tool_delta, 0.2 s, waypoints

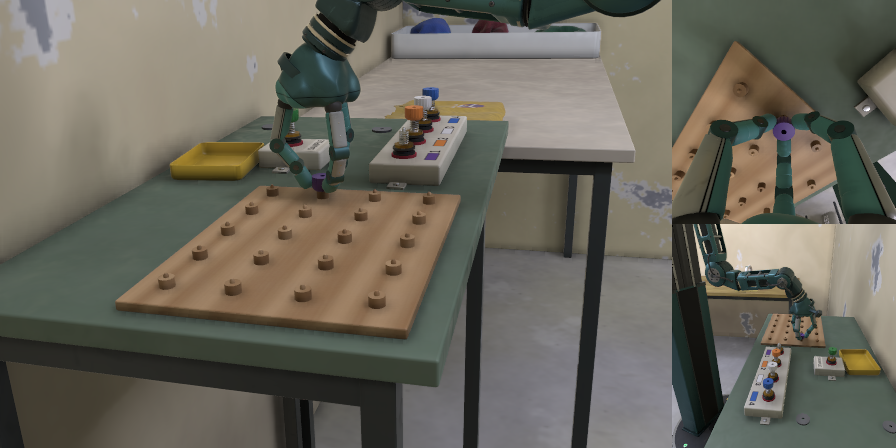R -27 254 874, 0 100 0, 100 0 -8, 22, tips 0 -19 152, 17 10 152, -17 10 152. Base. Camera 292, -1 34 94, 100 4 0

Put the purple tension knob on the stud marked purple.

R500500500500500500485t500505498i493496497m507496497 B500500500
